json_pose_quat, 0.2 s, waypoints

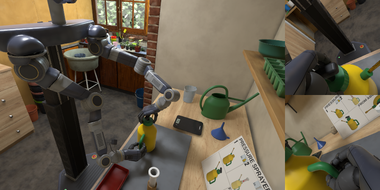R 491 21 126, 0 98 -21, 100 0 0, 7, tips 16 38 122, 21 59 124, 4 62 124, -12 64 122, -28 66 110. L 491 117 234, 1 0 -100, 98 21 1, 56, tips 16 -14 124, 21 -85 125, 4 -85 125, -12 -81 122, -28 -83 109. Base. Camera 735 -578 855, -33 79 -51, 91 42 5
{"right": {"position": [0.491, 0.021, 0.126], "rotation": [0.445, -0.550, -0.548, -0.446], "gripper": 0.007, "thumb": [0.016, 0.038, 0.122], "index": [0.021, 0.059, 0.124], "middle": [0.004, 0.062, 0.124], "ring": [-0.012, 0.064, 0.122], "little": [-0.028, 0.066, 0.110]}, "left": {"position": [0.491, 0.117, 0.234], "rotation": [0.002, 0.630, 0.777, 0.002], "gripper": 0.056, "thumb": [0.016, -0.014, 0.124], "index": [0.021, -0.085, 0.125], "middle": [0.004, -0.085, 0.125], "ring": [-0.012, -0.081, 0.122], "little": [-0.028, -0.083, 0.109]}, "base": [0.000, 0.000, 0.000]}

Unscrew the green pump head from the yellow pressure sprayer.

{"right": {"position": [0.491, 0.020, 0.126], "gripper": 0.000, "thumb": [0.016, 0.042, 0.120], "index": [0.021, 0.057, 0.123], "middle": [0.004, 0.061, 0.124], "ring": [-0.012, 0.062, 0.122], "little": [-0.028, 0.064, 0.110]}, "left": {"position": [0.490, 0.117, 0.235], "rotation": [0.002, 0.613, 0.790, 0.001], "gripper": 0.041, "thumb": [0.018, -0.051, 0.114], "index": [0.021, -0.060, 0.122], "middle": [0.004, -0.071, 0.123], "ring": [-0.012, -0.079, 0.122], "little": [-0.028, -0.081, 0.109]}}
